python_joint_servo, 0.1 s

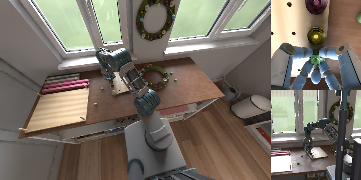R joints -13 -17 46 74 7 57 -28, 659 264 824, 7 -3 -100, 61 79 2, 26, tips 0 -23 156, 23 0 156, 0 22 157, -23 0 156. Torso joints 529. Base. Camera 11 148 1490, 56 -12 -82, -21 -98 0
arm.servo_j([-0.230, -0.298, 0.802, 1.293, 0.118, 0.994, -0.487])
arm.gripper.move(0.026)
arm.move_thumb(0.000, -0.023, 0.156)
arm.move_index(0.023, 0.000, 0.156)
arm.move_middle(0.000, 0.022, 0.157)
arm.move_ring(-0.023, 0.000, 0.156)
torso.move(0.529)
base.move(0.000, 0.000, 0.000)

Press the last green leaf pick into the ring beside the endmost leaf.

arm.servo_j([-0.230, -0.293, 0.755, 1.273, 0.132, 1.060, -0.508])
arm.gripper.move(0.012)
arm.move_thumb(0.000, -0.003, 0.145)
arm.move_index(-0.009, 0.000, 0.137)
arm.move_middle(0.000, -0.012, 0.136)
arm.move_ring(0.009, 0.000, 0.137)
